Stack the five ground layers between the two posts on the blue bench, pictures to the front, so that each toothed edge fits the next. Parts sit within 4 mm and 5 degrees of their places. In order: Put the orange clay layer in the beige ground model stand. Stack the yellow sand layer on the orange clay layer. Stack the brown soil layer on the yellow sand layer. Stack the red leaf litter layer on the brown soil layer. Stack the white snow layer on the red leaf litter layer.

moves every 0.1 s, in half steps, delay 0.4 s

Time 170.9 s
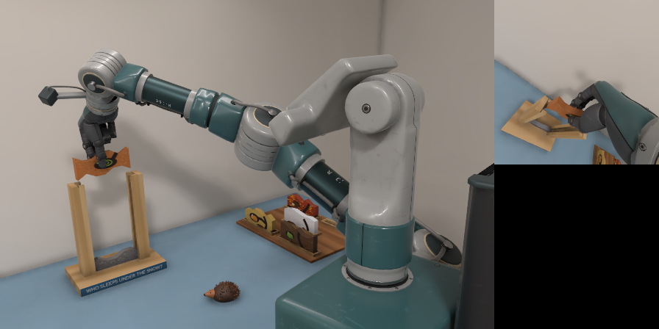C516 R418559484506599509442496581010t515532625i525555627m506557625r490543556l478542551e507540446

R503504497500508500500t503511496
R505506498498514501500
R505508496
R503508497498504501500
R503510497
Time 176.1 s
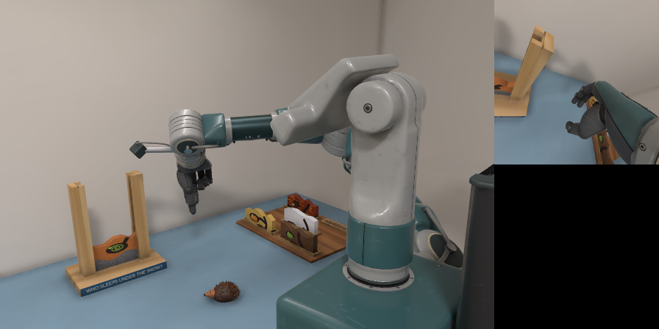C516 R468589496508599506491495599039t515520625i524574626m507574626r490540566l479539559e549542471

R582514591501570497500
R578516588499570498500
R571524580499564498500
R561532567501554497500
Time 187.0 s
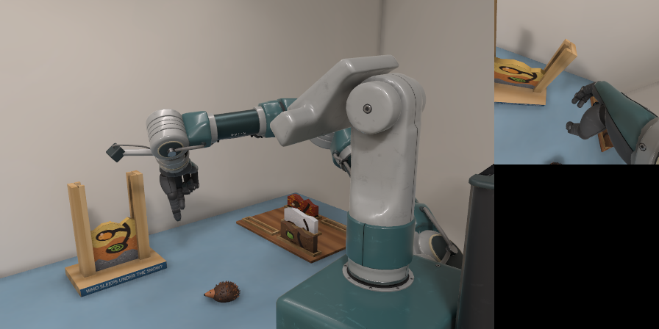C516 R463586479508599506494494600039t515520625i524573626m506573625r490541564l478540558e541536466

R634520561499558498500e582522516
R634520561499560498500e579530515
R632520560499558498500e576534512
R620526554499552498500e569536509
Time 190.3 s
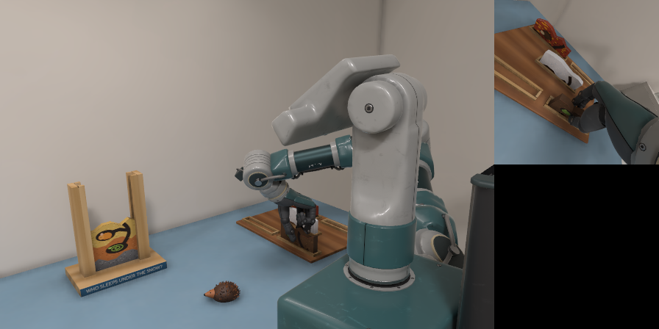C516 R528617509510599494581496559010t515533625i525557626m507558625r490540563l479539557e582554476

R462380488500458500500r500501498l500501498e501454478
R435378481500444500500e487452480
R413386477500436500500e472452482
R401396474500432500500t502510497r499501499l500501499e466454482
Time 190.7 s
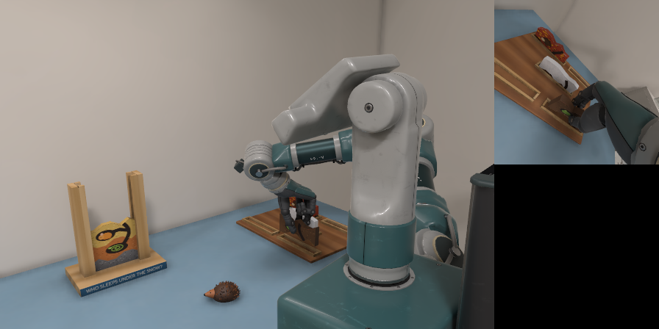C516 R528609509510599494577496564010t514533625i525557626m507558625r490540559l479540554e583551475

R397400476501430502500e463458481
R395406475501432502500
R391412472501436502500r500502499
R381424470500440500500
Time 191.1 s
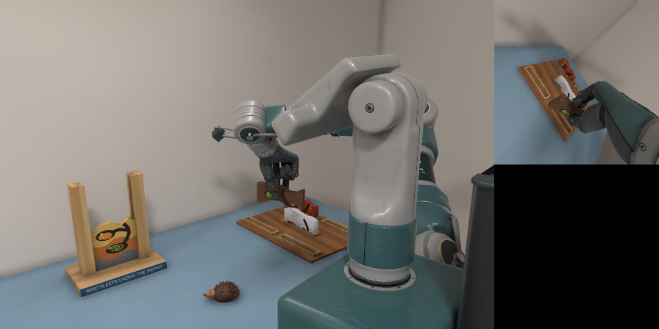C516 R514585505512599499545496589010t514533625i525557626m507558625r490541558l478541552e580541470

R374436468500444500500
R367452467501452502500
R365466468501458502500
R363482467501464502500e398494477
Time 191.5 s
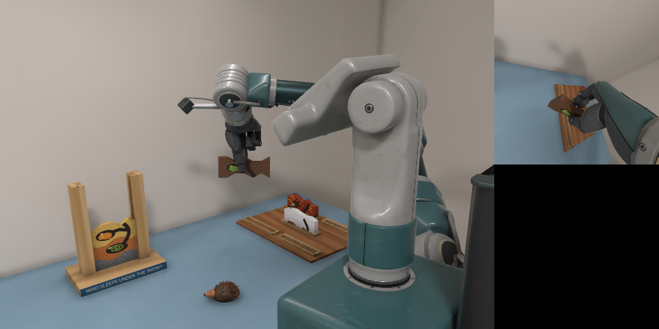C516 R492566500511599504500496600010t515533625i525557626m507558625r490542557l478542552e571533466

R362492465501470502500
R360498466501474502500
R361502468501476502500
R371504470501478502500
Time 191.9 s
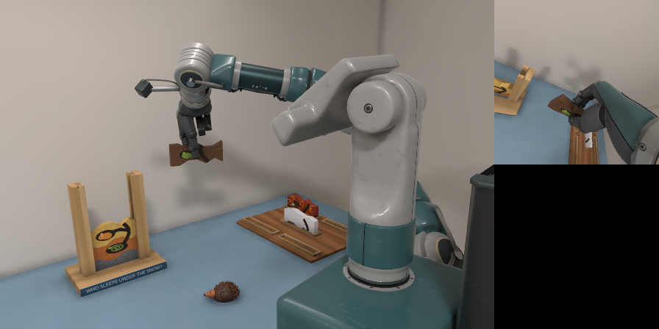C516 R465557494509599507467496594010t515533625i525557626m507558625r490543556l478542552e553529463

R387504472501482502500
R413508477501486502500
R441512485501490502500
R471512493
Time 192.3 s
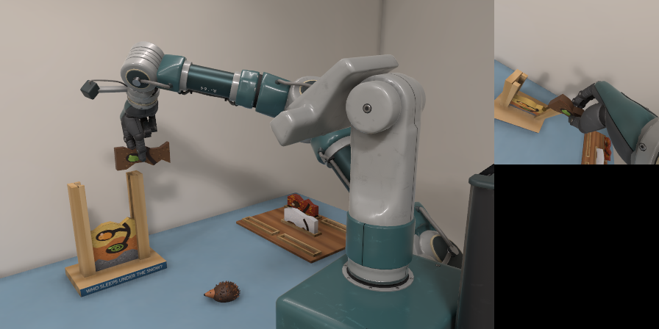C516 R436557487508599509450496586010t515533625i525557626m507558625r490543556l478542552e529531456

R492508497
hold
R503500497
hold
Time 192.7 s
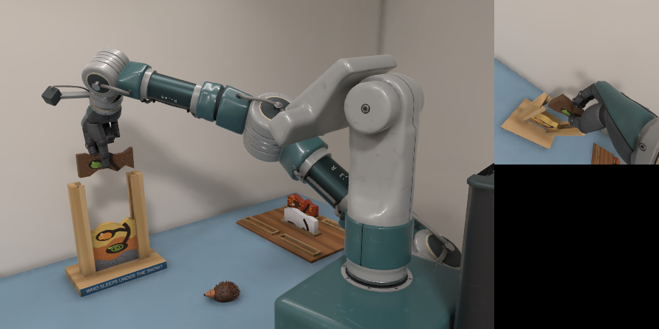C516 R419559483506599509442496581010t515533625i525557626m507558625r490543556l478542552e511537447

hold
hold
R501504497503504501500
R501508497505506502500
R500512496
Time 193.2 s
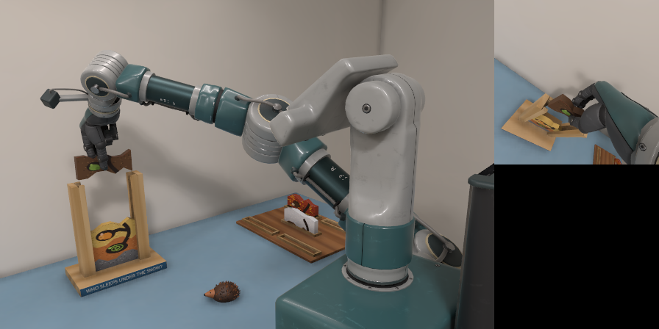C516 R419560483506599510442496581010t515533625i525557626m507558625r490543556l478542552e510537446

R500514496
R501518497
R501520497
R501514497
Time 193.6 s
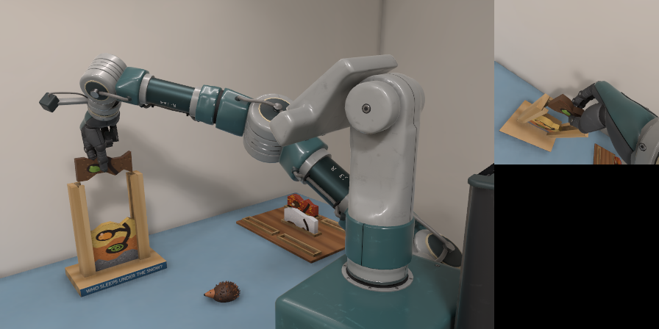C516 R419561483505599512444493582010t515533625i525557626m507558625r490543556l478542552e511537447

R500508496
hold
hold
R501498497
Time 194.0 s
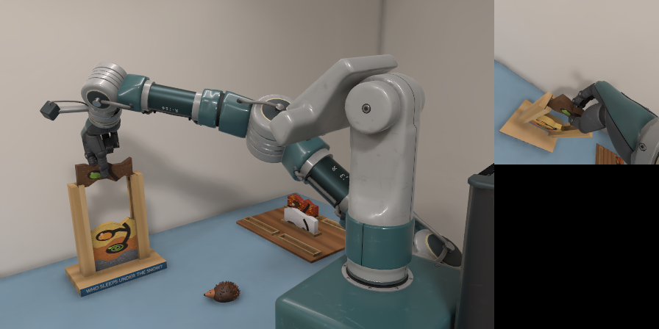C516 R419565483505599512444493583010t515533625i525557626m507558625r490543556l478542552e512538449

hold
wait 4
Rt503510497i498494498
hold
hold
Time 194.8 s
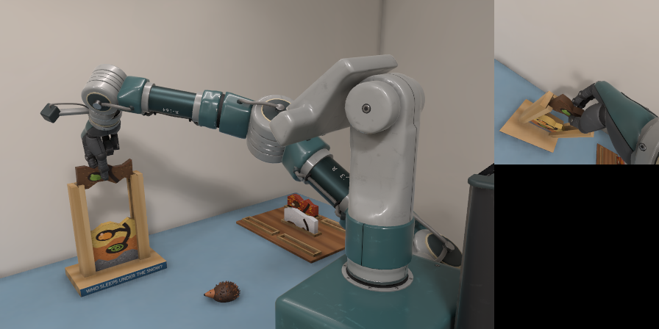C516 R419565483505599512444493583010t515533625i525557626m507558625r490543556l478542552e512538449

R501524497
R501552497
R501580497
R501588497499500498500
R501582497
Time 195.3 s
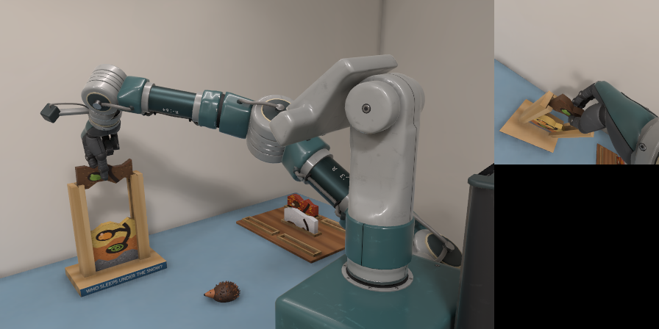C516 R419566483505599512444493583010t515533625i524557626m507558625r490543556l478542552e512538449

R501566497
R501542497
R503524497
R501512497
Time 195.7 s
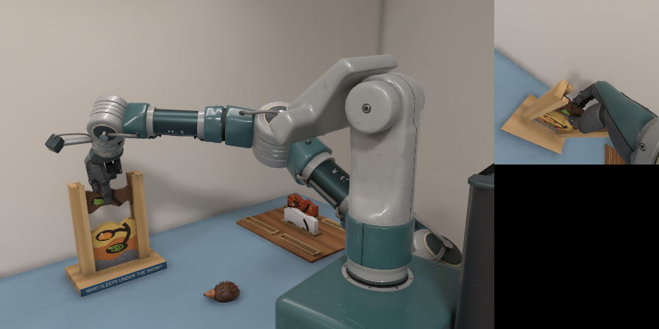C516 R419582483506599511444494583010t515533625i524557626m507558625r490543556l478542552e514542454

hold
R500502496
hold
hold
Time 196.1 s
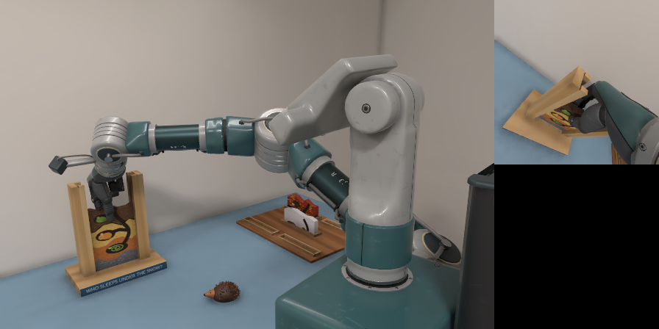C516 R419590483506599511444494583010t515533625i524557626m507558625r490543556l478542552e515545457

R501498497t501507498i499495498m499497499
R501496497t500502500i500498500m500499500
Rt500499500i500501500m500501500
R500490496t500499500i500501500m500501500
R500470496t500498500i500502500m500502500
R498444496t500498500i500502500m500502500
R501408497t500495500i499507500m500505500r500499501l500499501
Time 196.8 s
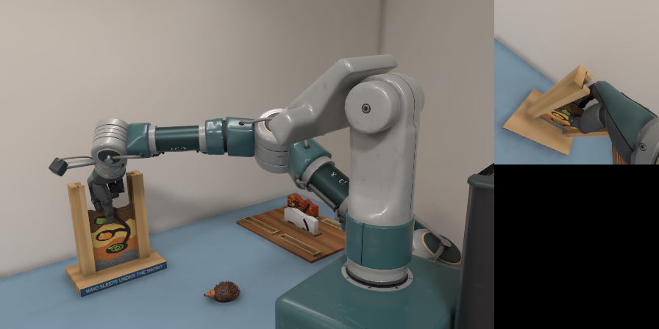C516 R419591483506599511444494583011t515533625i524558626m506559625r490543556l478542552e515545457

R505384502500502500500t500491499i499512499m500510499r500498504l501498503
R531390517500512500500t500490499i500512499m500511499l500499503
R562424536500522500500t500494500m500508500r500497504l501499506e525466493
R591468558500532500500t500497500r500499505
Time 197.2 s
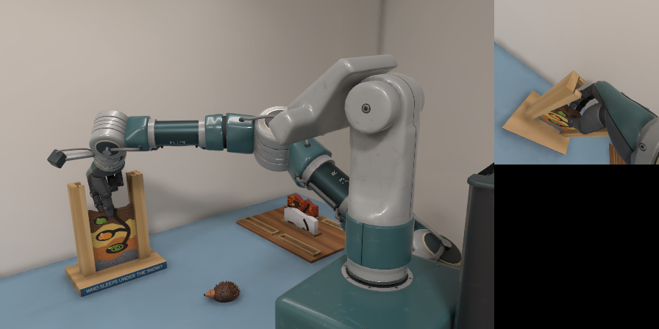C516 R419585483506599511444494583015t515530625i524560626m507561626r490543556l478542552e515543456

R608500570500540500500l501499504
R612518575500542500500r500501503
R611522573500542500500
R612522570499542498500r500500502
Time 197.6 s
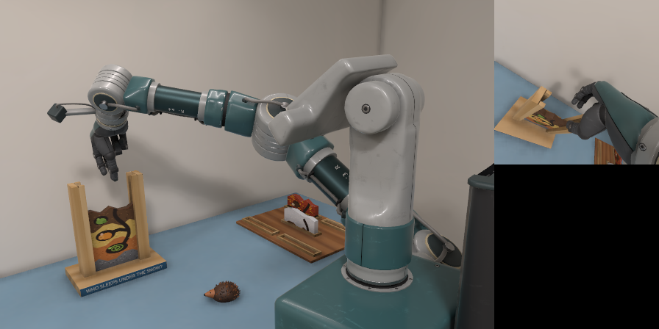C516 R425565487507599511450494587037t515521624i524573625m507572625r490540561l478540555e516536451

R612524570499542498500r500500501
R611524573500542500500
R611526573500542500500
R610528571501540497500
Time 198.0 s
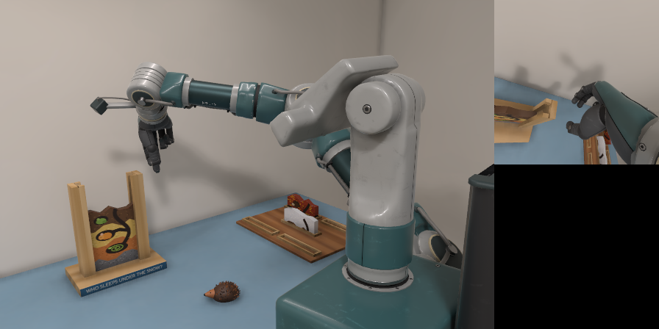C516 R447567502509599508477494597038t515520624i524574625m507573625r490540565l479539559e531534460

R610532569499540498500e547516521
R610534569500540500500
R612534570500542500500
R610536571502542499500
